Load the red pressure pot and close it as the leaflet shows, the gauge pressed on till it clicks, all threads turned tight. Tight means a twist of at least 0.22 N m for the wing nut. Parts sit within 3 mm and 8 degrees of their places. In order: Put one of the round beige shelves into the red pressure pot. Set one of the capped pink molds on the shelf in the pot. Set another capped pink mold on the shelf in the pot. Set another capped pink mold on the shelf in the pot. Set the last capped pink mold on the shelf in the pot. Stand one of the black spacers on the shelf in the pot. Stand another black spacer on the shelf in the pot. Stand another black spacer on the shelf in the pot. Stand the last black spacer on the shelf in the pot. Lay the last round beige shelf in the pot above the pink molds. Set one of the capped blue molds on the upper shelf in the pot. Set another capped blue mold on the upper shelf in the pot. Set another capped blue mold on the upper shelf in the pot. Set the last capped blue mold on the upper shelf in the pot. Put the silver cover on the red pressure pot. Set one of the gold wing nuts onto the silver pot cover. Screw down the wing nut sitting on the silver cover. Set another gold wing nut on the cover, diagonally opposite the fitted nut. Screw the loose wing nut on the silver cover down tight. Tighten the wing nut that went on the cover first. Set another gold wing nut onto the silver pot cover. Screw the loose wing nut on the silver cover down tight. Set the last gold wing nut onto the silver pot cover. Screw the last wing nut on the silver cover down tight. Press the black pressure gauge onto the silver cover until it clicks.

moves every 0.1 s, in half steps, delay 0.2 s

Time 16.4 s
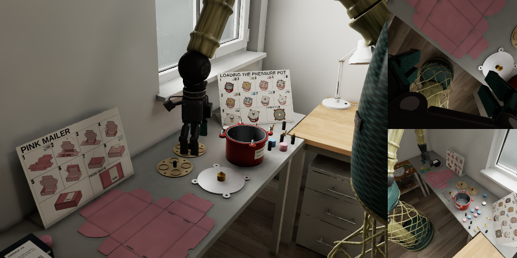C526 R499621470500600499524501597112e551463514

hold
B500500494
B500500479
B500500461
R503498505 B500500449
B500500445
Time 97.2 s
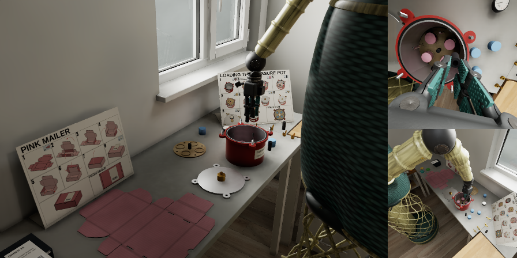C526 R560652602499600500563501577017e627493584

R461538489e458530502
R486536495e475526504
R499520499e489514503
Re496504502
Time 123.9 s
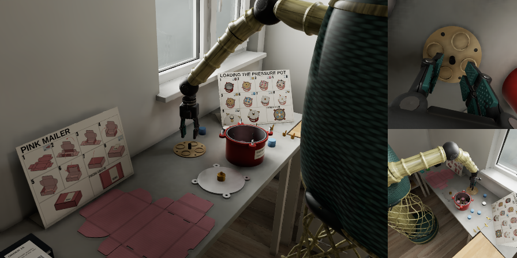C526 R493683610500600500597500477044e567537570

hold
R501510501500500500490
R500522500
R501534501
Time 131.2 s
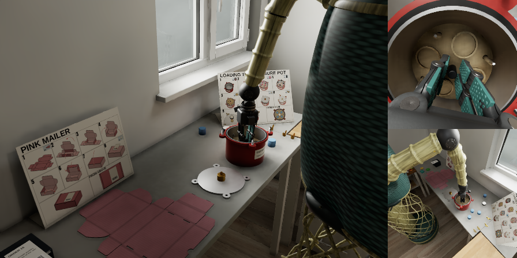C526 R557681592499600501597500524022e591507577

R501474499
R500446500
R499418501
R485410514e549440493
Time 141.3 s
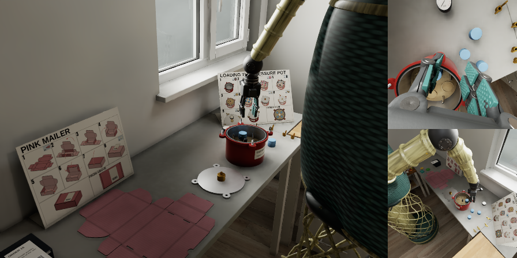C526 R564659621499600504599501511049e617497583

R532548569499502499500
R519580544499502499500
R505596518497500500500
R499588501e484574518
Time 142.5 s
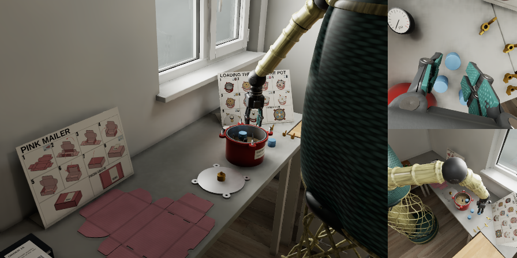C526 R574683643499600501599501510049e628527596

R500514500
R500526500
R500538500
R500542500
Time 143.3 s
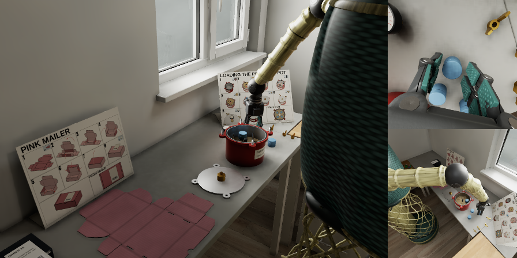C526 R574694643499600500599501510049e625535597

hold
R500500500500500500483
R500500500
hold
hold
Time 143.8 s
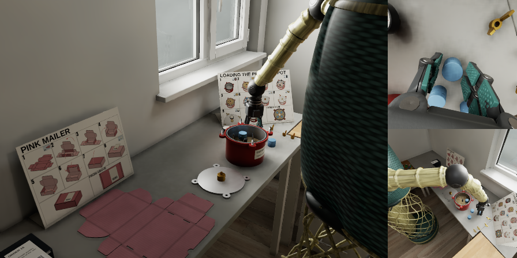C526 R574695643499600501599501510048e625537597

hold
hold
R499498499500500500496
hold
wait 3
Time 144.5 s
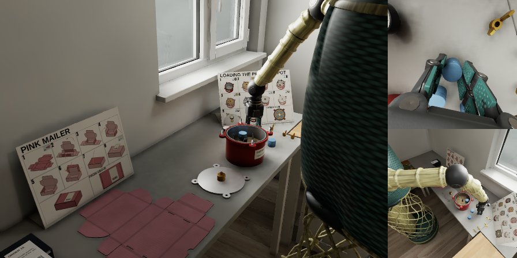C526 R574695643499600500599501510034e625537597

R501498499
hold
hold
R499498499
hold
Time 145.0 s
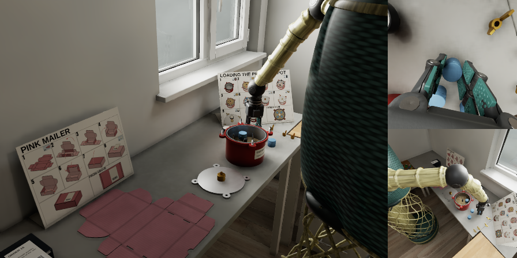C526 R574695643499600500599501510034e625537597

hold
R500482500
R500462500
R499432499e517450496
R498410496e525428490
R498396493e523418486
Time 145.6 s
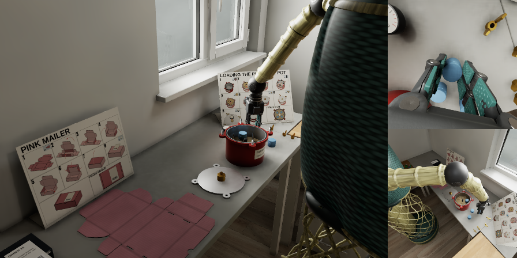C526 R574690643499600501599501510034e625533596

R498398485e520420483
R491416457e509422478
R482436427496500499500
R478458408
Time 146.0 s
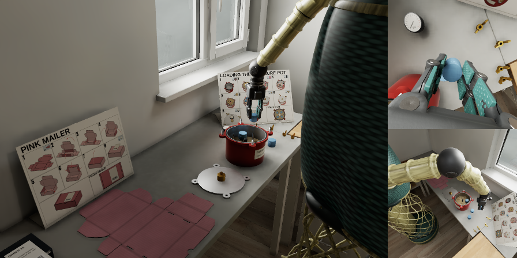C526 R573668640499600501599501510034e630516593

R475472399
R476480395497500497500
R473480395496500499500
R475480397496500499500e460458470
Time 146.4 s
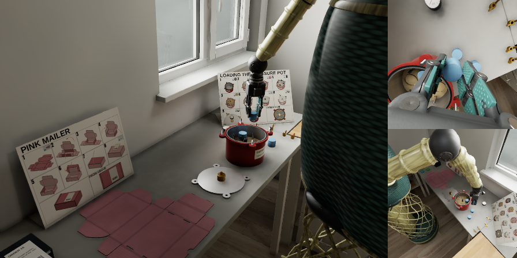C526 R568660620499600500599501510034e625501587

R475480397496500499500
R472480397
R473486398497500500500
R477504412496500499500
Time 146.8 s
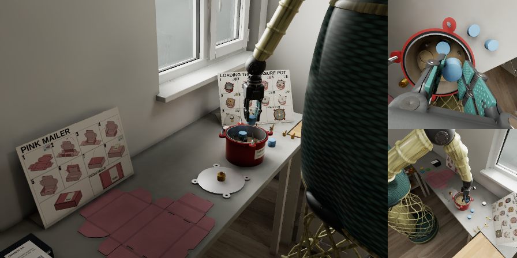C526 R563655598500600497599500510034e615491579

R484528431
R492540461496500502500
R495536485
R498520496
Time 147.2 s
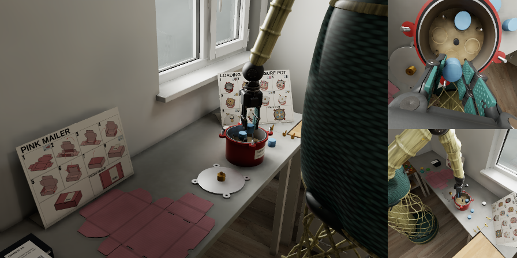C526 R558658581500600495599500510034e601486571

hold
hold
hold
hold
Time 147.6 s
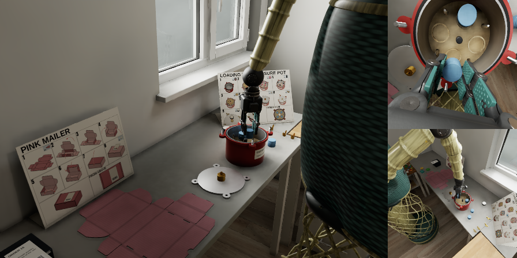C526 R558662580499600494599501510034e598490573

hold
R501500501
R501502501
hold
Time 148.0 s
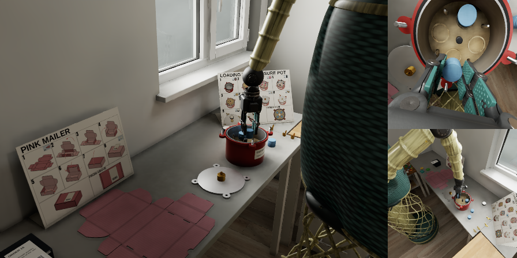C526 R558662580499600494599501510034e598490573

hold
R500498500
R499498499
R499504499
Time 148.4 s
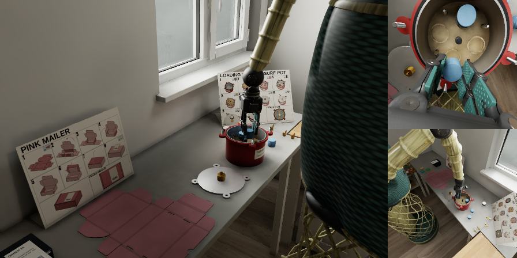C526 R558662580499600494599501510034e598490573

R499516499
R500532500e489526509
R500548500
R499550499
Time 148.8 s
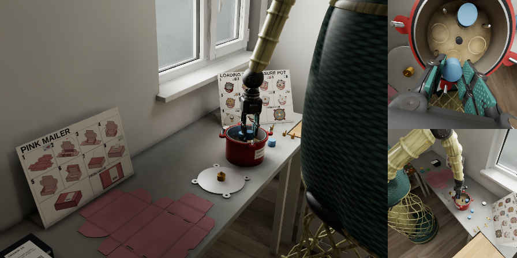C526 R558665580500600494599501510034e597492573

R499538499
R499522499
hold
R501500499
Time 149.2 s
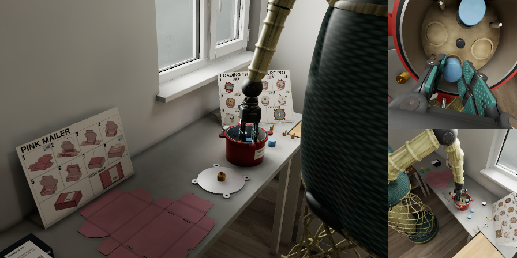C526 R558674580500600494599501510034e593500575

hold
hold
R501502499
R503506500
R503508500
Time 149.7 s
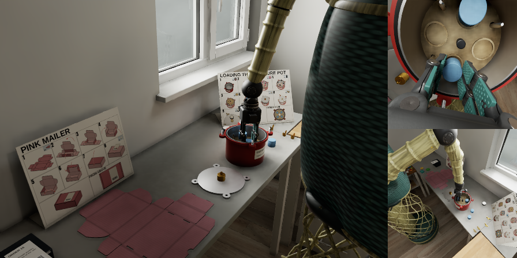C526 R558675580499600494599501510034e592501575

R500506500
R500504500
R500504500
R500504500
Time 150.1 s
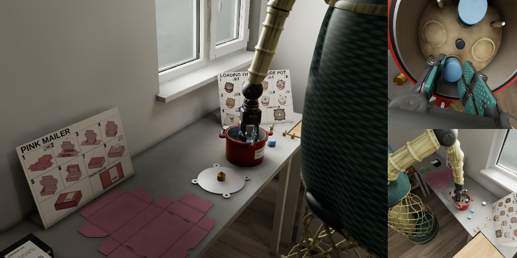C526 R558676580499600494599501510034e591502575

R500504500
hold
hold
R499500499500500500510
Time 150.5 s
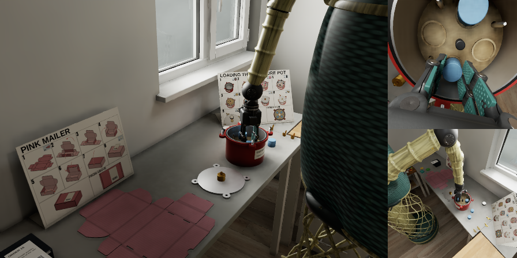C526 R559677580499600494599501510034e591503576

R499500499500500500507
hold
R500498500
R500496500
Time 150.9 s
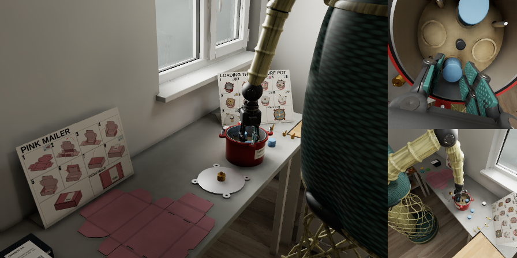C526 R558677580499600494599501510044e591503576

R500482500
R500464500
R504434504500496500500
R513416512500490500500e568436499
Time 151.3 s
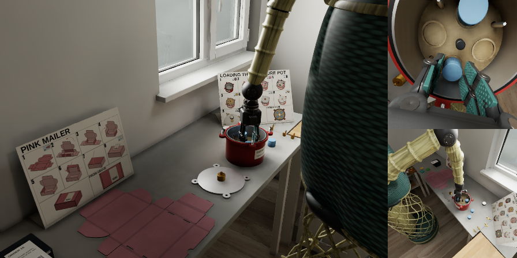C526 R558676580499600494599501510041e592502575

R534430536500476500500e596454519
R556458561501460501508e615484536
R566482579500450503500e626508546
R571494583500448503500e626522546
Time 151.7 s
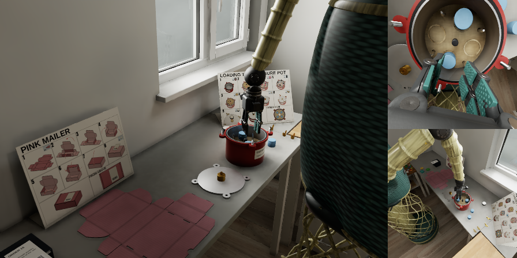C526 R562661583500600495598501519041e605490576

R574498582503446503500e623528540
R572498581504446501500e622534535
R572502581504446501500
R569512578503444503500
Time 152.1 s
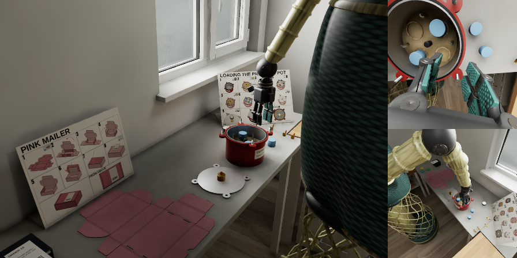C526 R577658601499600496583503555049e633494585

R554542559501440501500
R533572538503438500500e530572527
R514590518506444500500e497578527
R502590504504452501500
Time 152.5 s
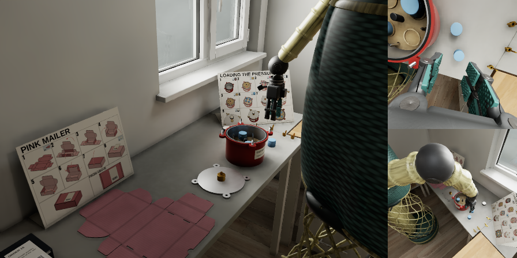C526 R592662617499600497553503585049e655505590

R497568497503464500500
R497542497503478500500
R496520499
R497506497501498501500
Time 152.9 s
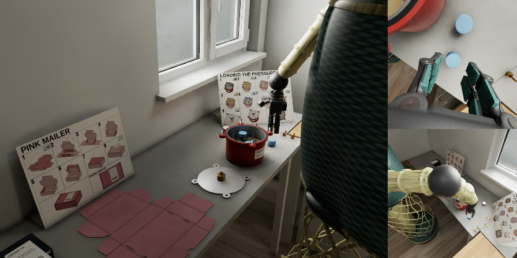C526 R594680619500600498519502598049e654520595

hold
R499498499500500500500
hold
R499502499
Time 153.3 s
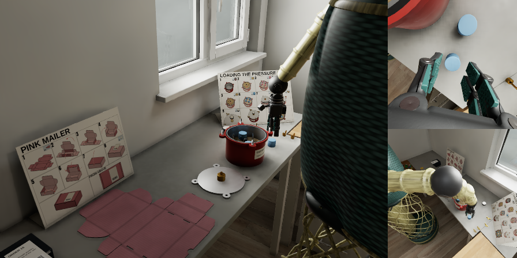C526 R594683619499600500514501599049e652521596

R500512500
R501526501
R503538500
R501544499e490536508
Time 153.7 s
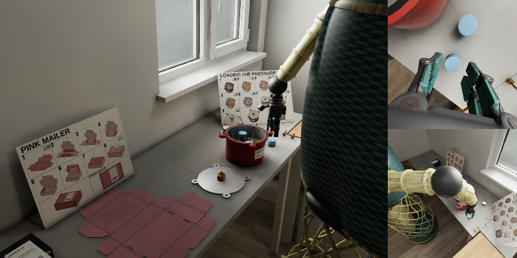C526 R594684619500600499514501599049e652522596

R500538500
R501530499
R499514499
R499504499
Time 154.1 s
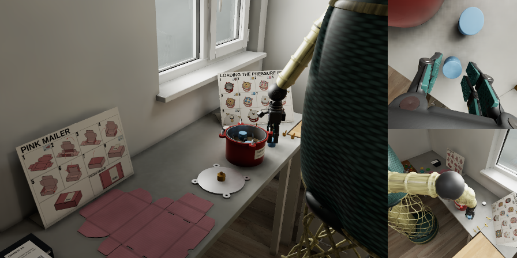C526 R594693619500600499514501599049e649529598

hold
R500498500500500500483
hold
hold
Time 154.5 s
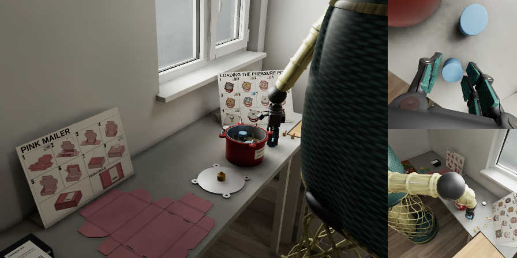C526 R594695619500600499514501599049e648531598

hold
hold
hold
R500500500500500500496
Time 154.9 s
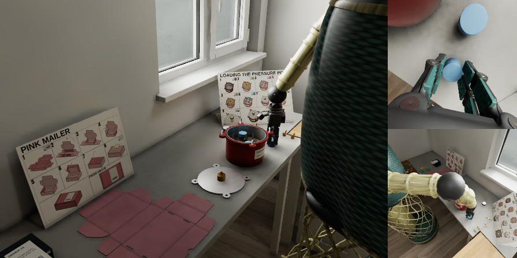C526 R594695619500600499514501599034e648531598

R500498500
R500486500
R499466499
R499438499
R500414497e535438485
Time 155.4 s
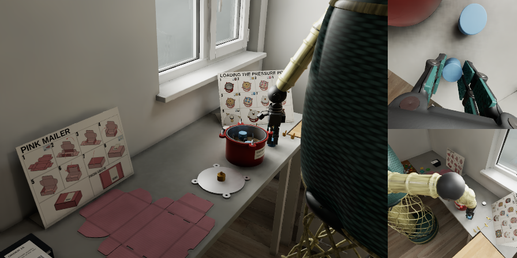C526 R594694620499600499514501599034e649530598

R500400497e541430481
R495400493e540434479
R478408486500498500500e526440480
R458420475500494500500
